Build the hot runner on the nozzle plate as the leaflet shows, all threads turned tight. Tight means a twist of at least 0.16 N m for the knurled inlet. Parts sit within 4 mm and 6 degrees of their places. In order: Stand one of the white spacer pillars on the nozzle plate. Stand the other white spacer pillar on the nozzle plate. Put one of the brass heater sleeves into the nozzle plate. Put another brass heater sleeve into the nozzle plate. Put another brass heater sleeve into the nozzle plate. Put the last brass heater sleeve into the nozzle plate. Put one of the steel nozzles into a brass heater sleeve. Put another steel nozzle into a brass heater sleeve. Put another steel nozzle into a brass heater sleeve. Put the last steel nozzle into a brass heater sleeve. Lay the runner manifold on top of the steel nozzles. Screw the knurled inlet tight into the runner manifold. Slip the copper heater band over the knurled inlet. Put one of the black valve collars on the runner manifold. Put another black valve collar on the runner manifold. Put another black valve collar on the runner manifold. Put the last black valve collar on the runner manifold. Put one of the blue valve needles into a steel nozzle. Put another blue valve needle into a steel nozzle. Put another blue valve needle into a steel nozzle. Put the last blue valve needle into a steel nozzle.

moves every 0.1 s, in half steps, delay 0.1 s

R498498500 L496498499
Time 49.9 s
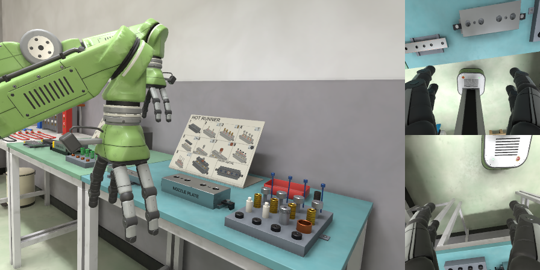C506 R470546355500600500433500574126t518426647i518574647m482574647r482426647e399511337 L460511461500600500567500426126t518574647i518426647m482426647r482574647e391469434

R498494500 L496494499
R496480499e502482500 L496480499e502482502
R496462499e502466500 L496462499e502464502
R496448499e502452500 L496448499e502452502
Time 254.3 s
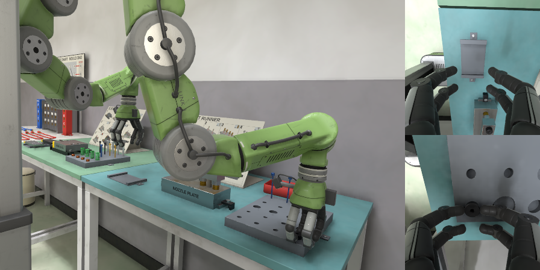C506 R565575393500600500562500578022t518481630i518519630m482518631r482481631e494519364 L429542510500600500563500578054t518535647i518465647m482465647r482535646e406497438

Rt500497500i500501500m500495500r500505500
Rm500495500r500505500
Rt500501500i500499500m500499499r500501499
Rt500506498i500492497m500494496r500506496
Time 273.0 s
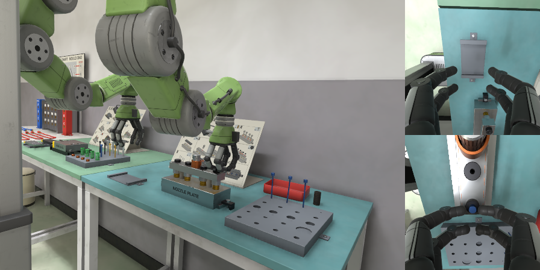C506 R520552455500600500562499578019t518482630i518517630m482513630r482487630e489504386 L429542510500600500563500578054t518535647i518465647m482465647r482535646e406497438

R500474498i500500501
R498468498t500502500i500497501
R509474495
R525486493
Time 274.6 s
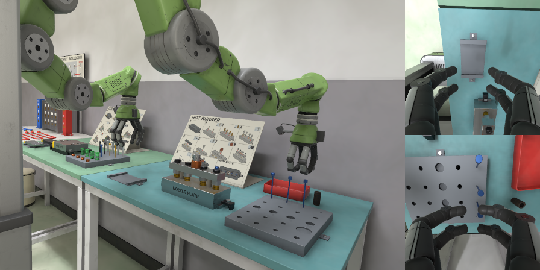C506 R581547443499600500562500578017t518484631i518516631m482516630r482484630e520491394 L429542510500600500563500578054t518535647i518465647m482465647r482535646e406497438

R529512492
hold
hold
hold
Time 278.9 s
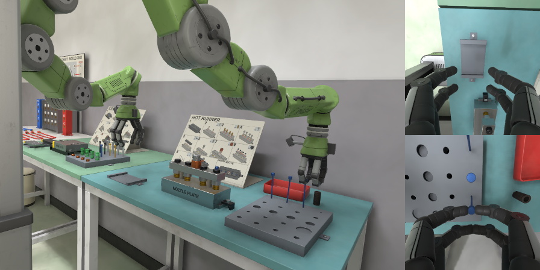C506 R587554442500600500562500578006t518488630i518510631m482506629r482495630e525489395 L429542510500600500563500578054t518535647i518465647m482465647r482535646e406497438

R498412498
R498402498e509456507
R496402499
R481412503
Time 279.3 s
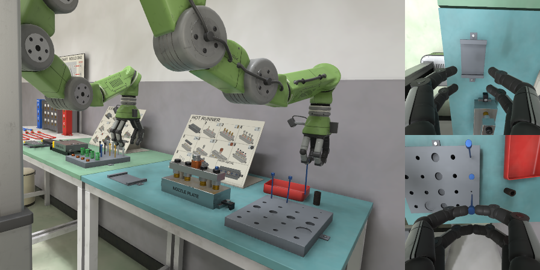C506 R587537442501600501562499578006t518488631i518510630m482506629r482495630e526484395 L429542510500600500563500578054t518535647i518465647m482465647r482535646e406497438

R462428509
R433454519
R405480527
R391496529
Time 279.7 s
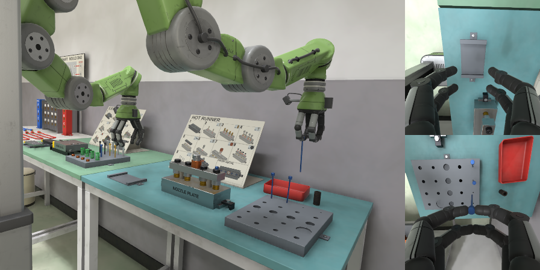C506 R580522445501600501562499578006t518488631i518510630m482506629r482495630e522480396 L429542510500600500563500578054t518535647i518465647m482465647r482535646e406497438

R387498530e439508499
R386500532e440500498
R386500532e442496496
R386500532e446498496
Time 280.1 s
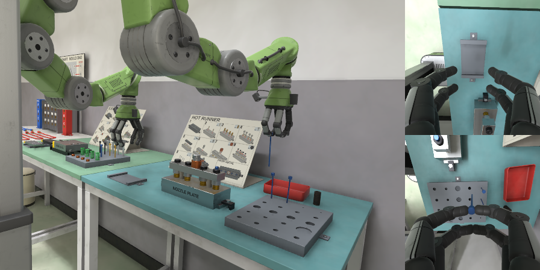C506 R557522451501600501562499578006t518488631i518510630m482506629r482495630e508482395 L429542510500600500563500578054t518535647i518465647m482465647r482535646e406497438

R387502530e450496497
R387502530e452496499
R389500531e456494500
R393500529e461498505
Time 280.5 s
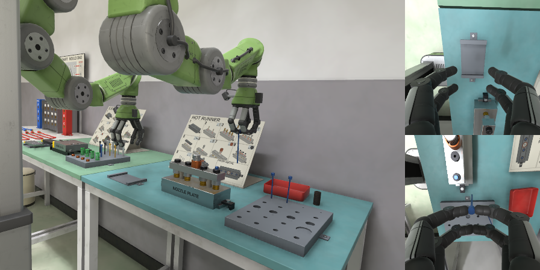C506 R532522458501600500562499578006t518488631i518510630m482506629r482495630e496482393 L429542510500600500563500578054t518535647i518465647m482465647r482535646e406497438

R399502526
R423512519
R452520513
R477516505
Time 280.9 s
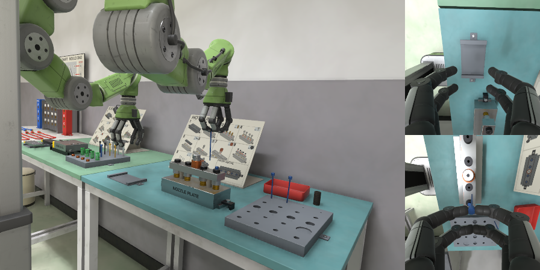C506 R512523464501600500562499578006t518488631i518510630m482506629r482495630e489483394 L428542510500600500563500578054t518535647i518465647m482465647r482535646e406497438

hold
R501500496
hold
hold
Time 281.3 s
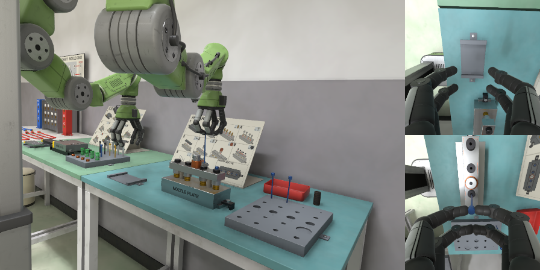C506 R509525466500600500562500578006t518488631i518510630m482506629r482495630e488485394 L429542510500600500563500578054t518535647i518465647m482465647r482535646e406497438

hold
hold
R503500496
hold
hold
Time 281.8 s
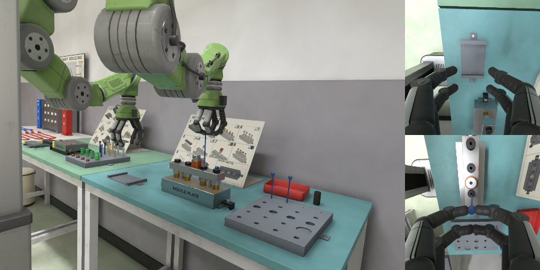C506 R509526465500600500562500578006t518488631i518510630m482506629r482495630e488485394 L429542510500600500563500578054t518535647i518465647m482465647r482535646e406497438

hold
R499504496
R497512495
R497520495
R499524496
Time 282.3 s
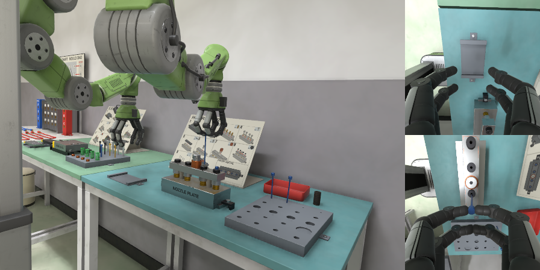C506 R509527465500600500562500578006t518488631i518510630m482506629r482495630e488486394 L429542510500600500563500578054t518535647i518465647m482465647r482535646e406497438

R503532496
R505542495
R503556494
R501564496
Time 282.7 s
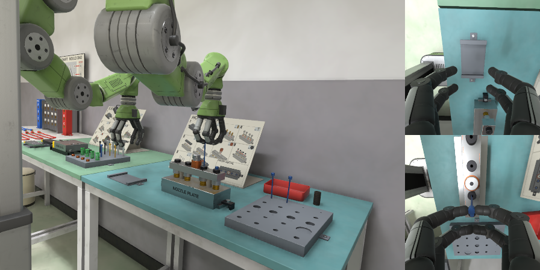C506 R509534465500600500562500578006t518488631i518510630m482506629r482495630e487490393 L429542510500600500563500578054t518535647i518465647m482465647r482535646e406497438

R500566498
R500560498
R498546498
R499530496
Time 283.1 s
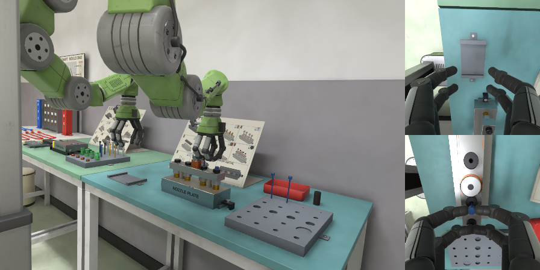C506 R509548465500600500562500578006t518488631i518510630m482506629r482495630e487497392 L429542510500600500563500578054t518535647i518465647m482465647r482535646e406497438

hold
R500502498
hold
hold
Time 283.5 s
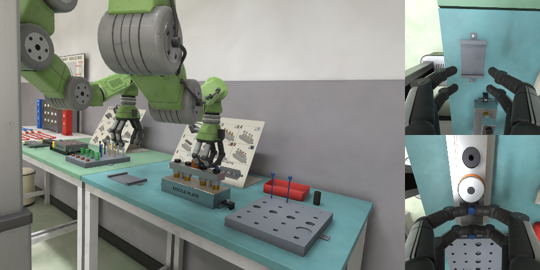C506 R509552465500600500562500578006t518488630i518510630m482506629r482495630e487498391 L429542510500600500563500578054t518535647i518465647m482465647r482535646e406497438

R501500496t500506497i499491496m500492496r500508496
Rt500502499i500497499m500497499r500503499
Rt500499500i500501500m500501500r500499500
Rt500499500
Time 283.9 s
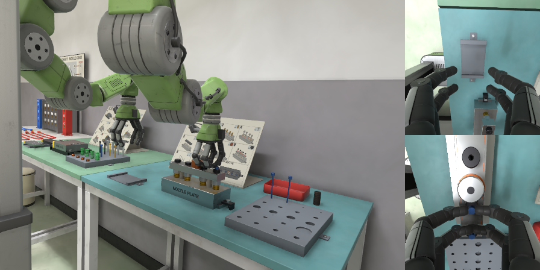C506 R509552465500600500562500578008t518487631i518511631m482507630r482494630e487499391 L429542510500600500563500578054t518535647i518465647m482465647r482535646e406497438

R500502498t500498500i500501500m500502500r500498500
Rt500497500i500502500m500502500r500498500
Rt500495500i500505500m500506500r500494500
R498494498t500495501i500505500m500507500r500492500
R498484498i500505500
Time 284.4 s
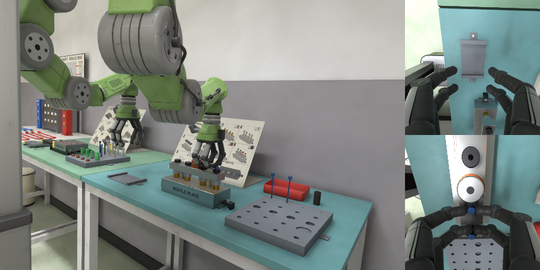C506 R509552465500600500562500578013t518484630i518513630m482510630r482491630e487499391 L429542510500600500563500578054t518535647i518465647m482465647r482535646e406497438

R500474498t501500500i500502500
R501468496t500503499i500499500
R509472495t500503499e505480505
R525486491500496500500t500502500
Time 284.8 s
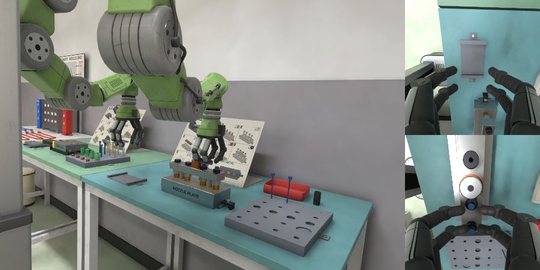C506 R509548465500600500562500578019t518482630i518517630m482515630r482485630e487497391 L429542510500600500563500578054t518535647i518465647m482465647r482535646e406497438

R554494488500490500500
R585498482500486500500
R606498479500482500500
R615500476500480500500
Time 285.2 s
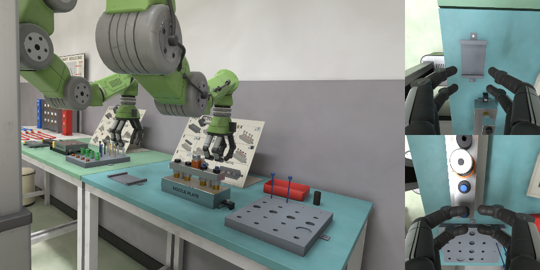C506 R520546463500600500557500582016t518484630i518516630m482516630r482485630e491494392 L428542510500600500563500578054t518535647i518465647m482465647r482535646e406497438

R617498474500480500500
R617498474500480498500
R617498474500480498500
R617498474500480498500
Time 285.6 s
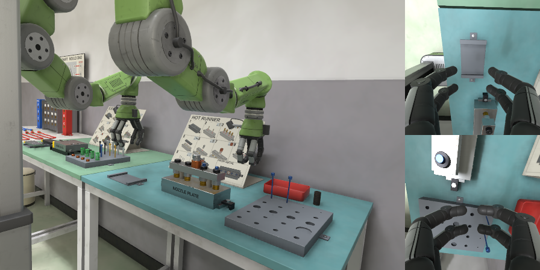C506 R545546458499600500545500589016t518484630i518516630m482516630r482484630e502491394 L429542510500600500563500578054t518535647i518465647m482465647r482535646e406497438

R615500476500480498500
R610506477500480498500
R588510480500484498500
R561514486500490498500
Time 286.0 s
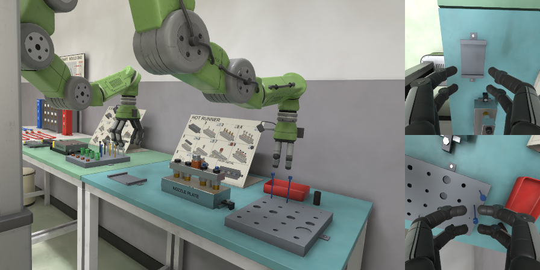C506 R570547453499600500531500595016t518484630i518516630m482516630r482484630e516485398 L429542510500600500563500578054t518535647i518465647m482465647r482535646e406497438

R531512492500494498500
hold
hold
hold
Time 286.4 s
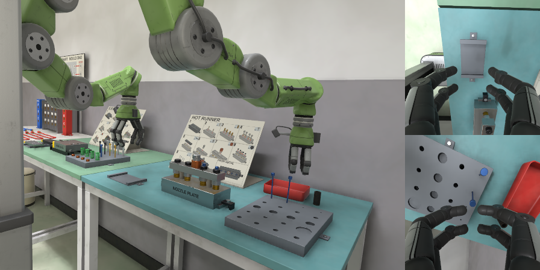C506 R579549451499600500526500597016t518484630i518516630m482516630r482484630e522483399 L429542510500600500563500578054t518535647i518465647m482465647r482535646e406497438

hold
hold
R498502500
R498500500
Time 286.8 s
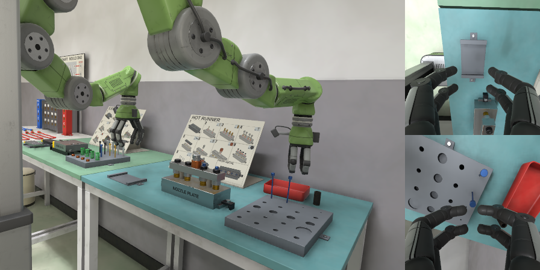C506 R578549451500600500526500597016t518484630i518516630m482516630r482484630e522483399 L429542510500600500563500578054t518535647i518465647m482465647r482535646e406497438

hold
hold
hold
R498504498
R498512498
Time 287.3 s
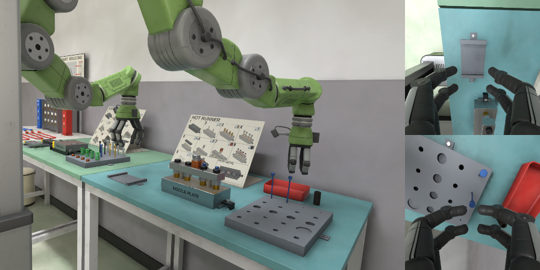C506 R578549452500600500526500597016t518484630i518516630m482516630r482484630e522483399 L429542510500600500563500578054t518535647i518465647m482465647r482535646e406497438

R498520498
R498524498
R498520498
R498512498
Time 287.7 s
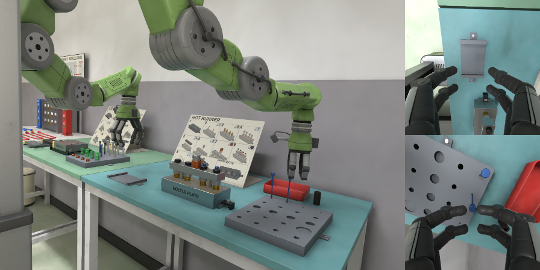C506 R578554451500600500526500597016t518484630i518516630m482516630r482484630e522484399 L429542510500600500563500578054t518535647i518465647m482465647r482535646e406497438

R498506498
hold
hold
Rt500502500i500497500m500498500r500503500
Rt500504500i500495500m500496500r500505500
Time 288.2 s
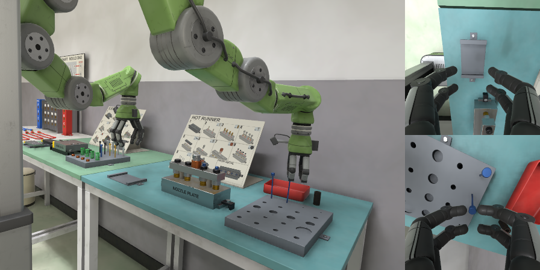C506 R578555451500600500526500597015t518484630i518516630m482516630r482485630e522485399 L429542510500600500563500578054t518535647i518465647m482465647r482535646e406497438

Rt500504500m500496500
Rt500504500i500495500m500496500r500505500
Rt500498500i500501500m500496500r500505500
Rm500496500r500505500
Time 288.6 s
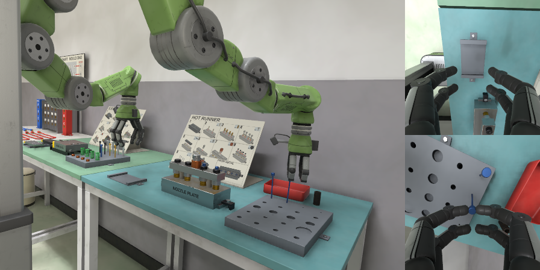C506 R578555451500600500526500597009t518488631i518512631m482511630r482490630e522485399 L429542510500600500563500578054t518535647i518465647m482465647r482535646e406497438

Rm500495500r500505500
Rm500495500
Rt500502499i500497499m500499499r500502499
Rt500506498i500492497m500495497r500506496
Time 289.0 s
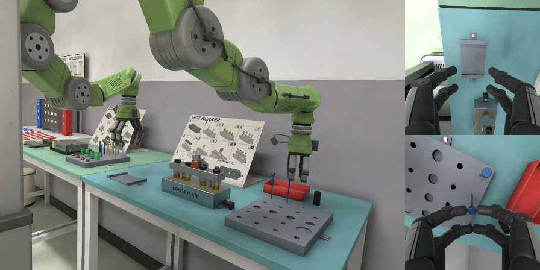C506 R578555451500600500526500597012t518485630i518513631m482507631r482494631e522485399 L429542510500600500563500578054t518535647i518465647m482465647r482535646e406497438

Rt500506501i500495500m500497500r500502500
Rt500502500i500498499m500497499r500503499
Rt500504498i500493496m500493496r500507496
Rt500506495i500488492m500489492r500512492
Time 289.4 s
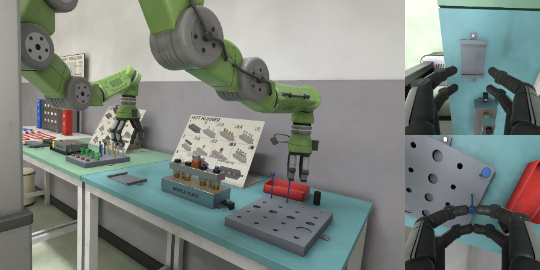C506 R578555451500600500526500597008t518488631i518512631m482507631r482494631e522484399 L429542510500600500563500578054t518535647i518465647m482465647r482535646e406497438

hold
Rt500508496i500488494m500488493r500513493
Rr500512493
Rt500507496
